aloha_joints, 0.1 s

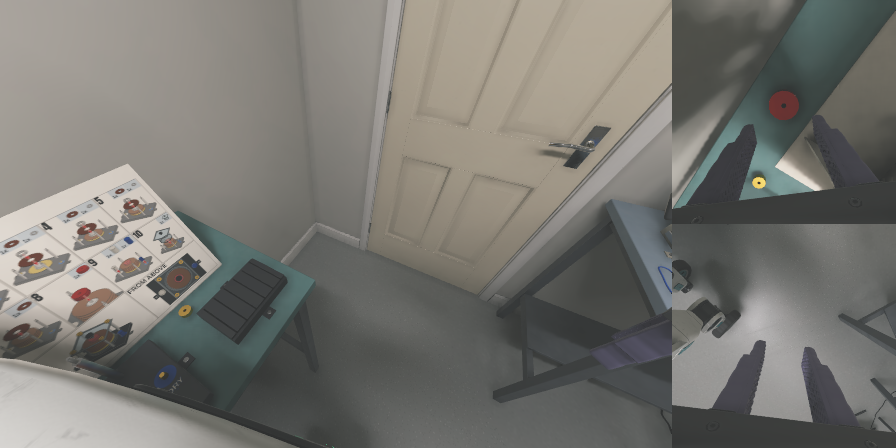R joints 64 74 -46 127 96 -109 14, 340 -329 1032, 0 0 -100, 60 -80 0, 42. L joints 25 123 -65 77 130 -67 -17, 178 725 998, 0 0 -100, 48 -88 0, 65. Torso joints 396. Base. Head 15 45. Camera 149 21 1368, 69 18 -71, 25 -97 0
[0.433, 2.140, -1.132, 1.347, 2.269, -1.170, -0.301, 0.51, 1.118, 1.296, -0.805, 2.210, 1.671, -1.900, 0.237, 0.33, 0.396, 0.000, 0.000, 0.000, 0.255, 0.783]

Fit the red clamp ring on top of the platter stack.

[0.439, 2.068, -1.208, 1.359, 2.246, -1.058, -0.288, 0.51, 1.118, 1.297, -0.805, 2.210, 1.671, -1.900, 0.236, 0.33, 0.397, 0.000, 0.000, 0.000, 0.254, 0.783]
